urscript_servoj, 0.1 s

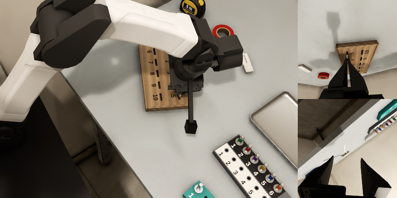R joints -40 -46 172 3 49 17, 282 -327 92, 87 13 -48, 24 75 62, 75. L joints 16 34 88 54 114 81, 469 211 51, 18 38 -91, -91 42 0, 3. Camera 134 -119 831, 29 39 -87, 86 -51 5
servoj([-0.6914, -0.7945, 2.9998, 0.0528, 0.8634, 0.2961]) # right
rq_move(0) # right
servoj([0.2874, 0.5994, 1.5343, 0.9408, 1.9961, 1.4131]) # left
rq_move(244) # left

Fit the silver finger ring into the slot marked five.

servoj([0.2873, 0.6051, 1.5393, 0.9308, 1.9961, 1.4131]) # left
rq_move(255) # left
